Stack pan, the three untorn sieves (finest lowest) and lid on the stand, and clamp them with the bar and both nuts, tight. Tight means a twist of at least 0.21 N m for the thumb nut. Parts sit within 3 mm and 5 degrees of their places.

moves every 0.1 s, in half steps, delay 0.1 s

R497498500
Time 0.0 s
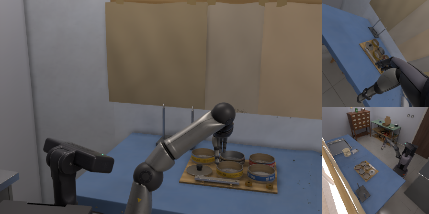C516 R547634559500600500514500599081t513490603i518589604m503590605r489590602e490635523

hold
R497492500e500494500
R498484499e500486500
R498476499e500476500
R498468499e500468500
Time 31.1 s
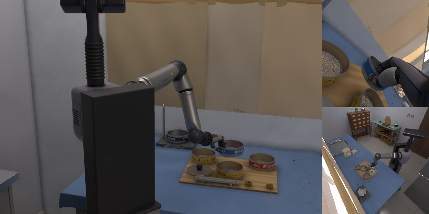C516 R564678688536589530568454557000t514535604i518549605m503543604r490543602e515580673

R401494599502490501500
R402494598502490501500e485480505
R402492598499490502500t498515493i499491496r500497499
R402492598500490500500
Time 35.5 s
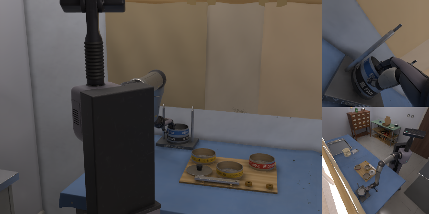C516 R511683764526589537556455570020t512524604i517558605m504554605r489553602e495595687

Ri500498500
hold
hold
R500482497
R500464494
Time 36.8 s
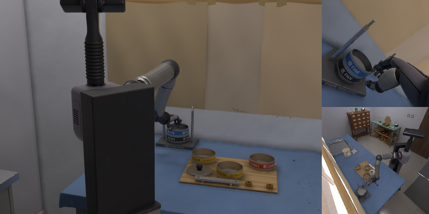C516 R519673746528589536557455568024t512521604i518558605m503558605r489558602e510581677

R558506373498508499500
R559506374498508499500
R559506374497508500500e489480498
R556508377497506500500
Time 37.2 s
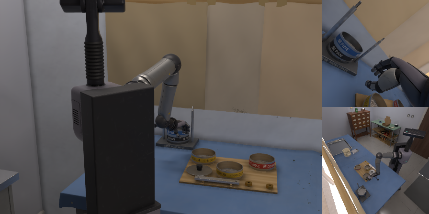C516 R530675722529589534560455566025t512521604i518558605m503558605r489559602e510574674

R551514386498506499500
R544524400
R529538433
R516546463
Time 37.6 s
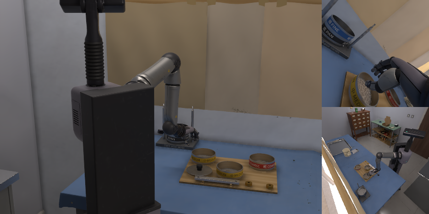C516 R538678704531590532562456565025t512521604i518558605m503558605r489559602e512576674

R505542488
R500530497
hold
hold
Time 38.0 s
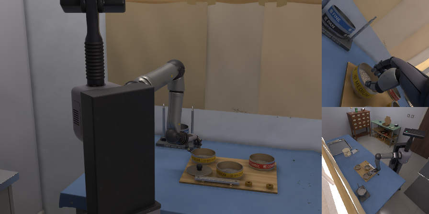C516 R540684701531590532562456565025t512521604i518558605m503558605r489559602e515582674

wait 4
R497500500
hold
hold
hold
R498512499499502502500
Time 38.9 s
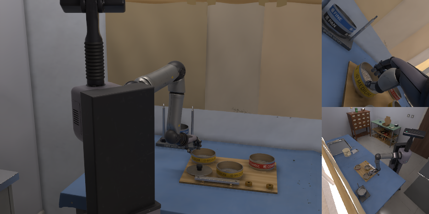C516 R540685701531590532562456565025t512521604i518558605m503558605r489559602e515583673

R498528499i500501500
R498542499i500500501
R500546500t500504500i500497500m500496500r500496500
R498542499i500496500m500495500
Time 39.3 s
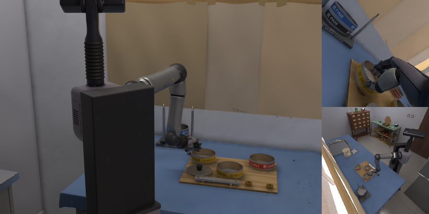C516 R540689701531590531563456565026t512521604i518559605m503558605r489559602e518586672

R498534499t500504500i500495500r500496500
Ri500498500m500500499
R498508499t501508498i499495499m500498499
Rt500501500i500498500m500499500
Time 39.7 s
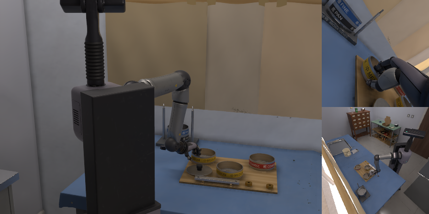C516 R540695701530590531563456565017t513525604i518554605m503554605r489554602e521593670

Rt501506498i500496499m500497500r500494500
Rt499501501i500497501m500496501r500495500
Ri500496500r500495500
Rt499500501i500496500m500496500r500495500
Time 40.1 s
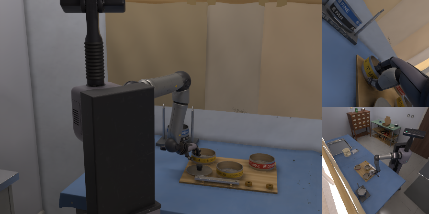C516 R540695701530590531563456565008t513530604i518550605m503551605r489550602e521593670

Rt500503501i500501500m500495500r500495500
Rt500504500i500501500m500495500r500495500
Rt500499500m500495500r500496500
Rt500504498i500496499m500499499
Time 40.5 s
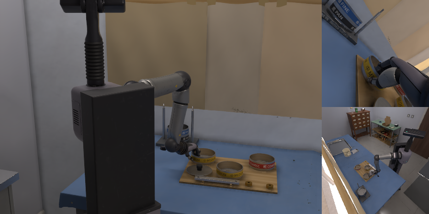C516 R540695701530590531563456565005t513531605i518550606m503546605r489544602e521593670

Rt501512496i499492498m500499499
Rt502519493i499489496m500497498
R498496499t502519492i499489496m500497498
R498482499m501496498r501495498
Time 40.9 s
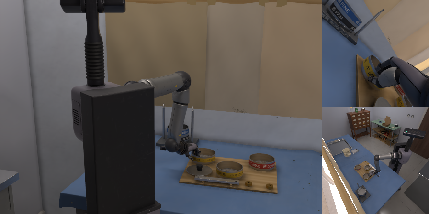C516 R540695701530590531563457565000t513534604i517547605m503543604r489543603e521593670

R498462499t501514495i500491497m501497499
R497438500t500510496i500492497m500498499
R497424500t500511496e460426518
R497428500t500514495i500491497
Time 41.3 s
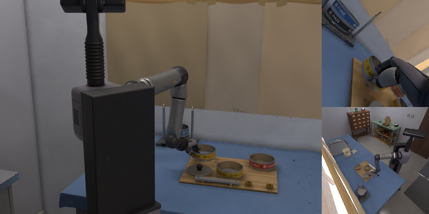C516 R540689701530590531563457565000t513534604i517547605m504543604r489541602e518588672

R498442499t500516493i500490496m500498498
R501464498t501518492m501497498
R500480500i500489496
R498492499t500517493
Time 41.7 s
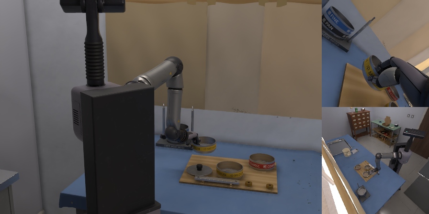C516 R540680701530590531563457565000t514534604i517547605m504543604r489541602e513578674

Rm500497499
hold
R498498499
R495496506
R486490517
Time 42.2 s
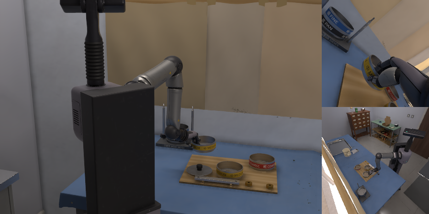C516 R540680701530590531563457565000t514534604i518547605m504543604r489542602e512577674

R471482536500496500500
R456472557500492500500
R444464576500490500500
R434458591499488502500
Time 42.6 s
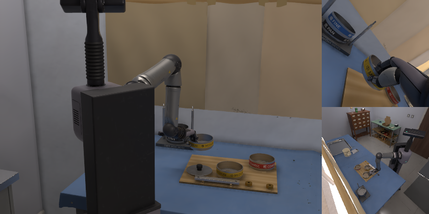C516 R536678706530590531562457566000t514534604i518547605m504543604r489542602e510575675

R429456600499488502500e472466502
R428456604499488502500
R430462606499488502500
R431466607497488503500t499517493r501495498
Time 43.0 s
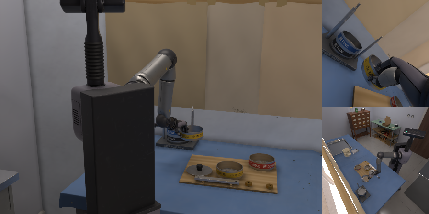C516 R524671724526591532557458571000t514534604i518547605m504543604r489542602e504569676

R437474607497488503500
R442478603500488503500
R455484601500488503500e484520518
R469488597500490503500
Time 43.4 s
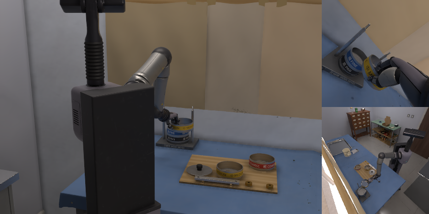C516 R515667740523592533554460574000t514533604i518547605m504543604r489541602e500569678

R485492593499492502500
R501494591499494502500
R507502575
R508516549
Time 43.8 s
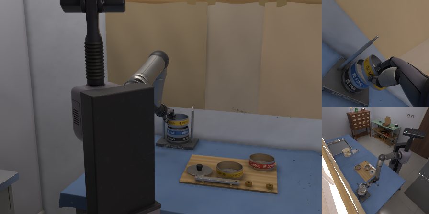C516 R511666756520592533550461577000t514533604i518547605m504543604r489541602e497573681

R504524522
R502524507
R500516500
hold
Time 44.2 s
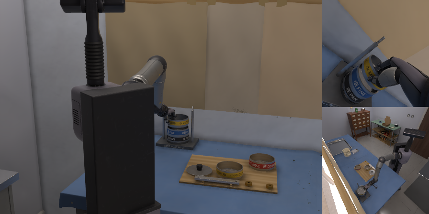C516 R512670763520592533550462578000t514533604i518547605m504543604r489541602e495579684

hold
hold
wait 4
R498494496t498517492m500498499
hold
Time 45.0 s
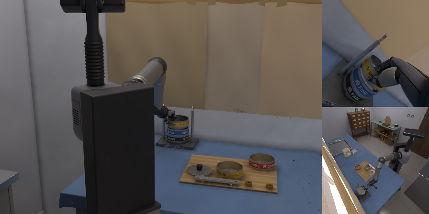C516 R512671763520592533550462578000t514533604i518547605m504543604r489541602e496580684

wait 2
R498498499
hold
R500502500
R500506500502500501500
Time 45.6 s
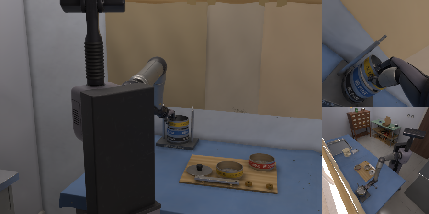C516 R512671763520592533550462578000t513534604i518547605m504543604r489541602e496580684

R501512498500500503500
R501514498
R500512497t499509497i499495498m500499500r501498499
R498506499t501500500i500500501m500500501r500500501
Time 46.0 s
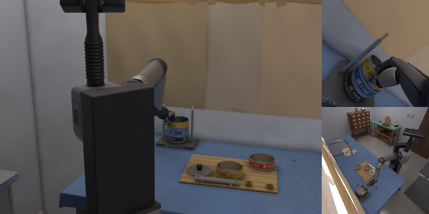C516 R513673763518593533550462578000t513533604i518547605m504543604r489541602e496582685

Rt500499500i500502500m500502500r500502500
Rt500498500i500502500m500503500r500503500
Rt499497499i500503499m500504499r500505500
Rt499492500i500508500m500510500r500513500
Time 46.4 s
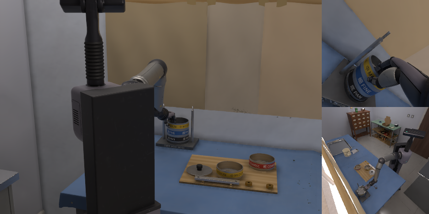C516 R513674763518593533550462578004t514531604i518549606m504545605r489544603e496583685

Rt499490500i500508500m500511501r500510499
Rt500493501r500507499
Rr500505500
Rt500499500m500502500
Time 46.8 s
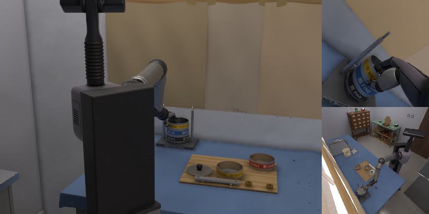C516 R513674763518593533550462578022t513522604i518557606m504556605r489555602e496583685

hold
hold
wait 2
R498482496
R500464494
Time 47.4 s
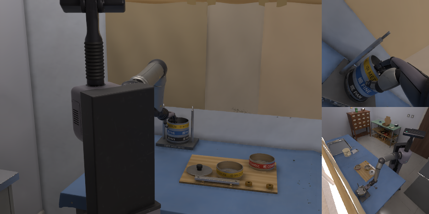C516 R513674763518593533550462578023t513521604i518557606m504557605r489558602e496583685

R509444484500502500500
R525436471501506498500
R553454451501512498500
R580482432503516497500
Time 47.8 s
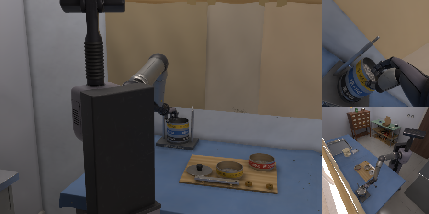C516 R515666760519592533552462577023t513521604i518557606m504557605r489558602e497576682

R599504419503520497500
R607512413502522494500e549494471
R609514411502522494500
R607516410501522496500t500499500m500501500r500501500
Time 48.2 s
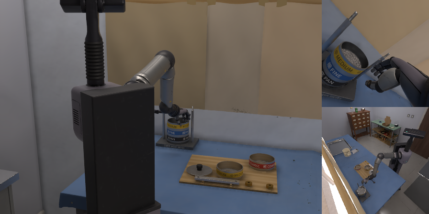C516 R534666746526591532560459569023t513521604i518557606m504557605r489558602e506572676

R606516412501522496500
R607514413501522496500
R607514413502522494500e511510496
R609514414504522495500i500501500
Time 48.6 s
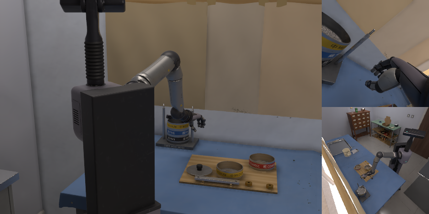C516 R550668733530591529566458562024t513521604i518557606m504558605r489558602e510572674

R609514414504524495500
R609514414502524494500
R607512413502522494500
R609514411501522496500
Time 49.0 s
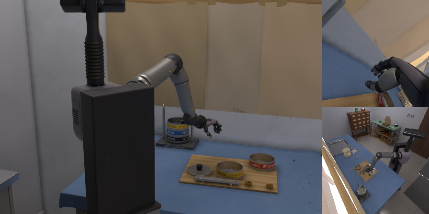C516 R568671719536589527573455552025t513521604i518558606m504558605r489558602e512575673

R607512413501522496500
R607514413502522494500
R607514413502522494500
R606516415502522494500
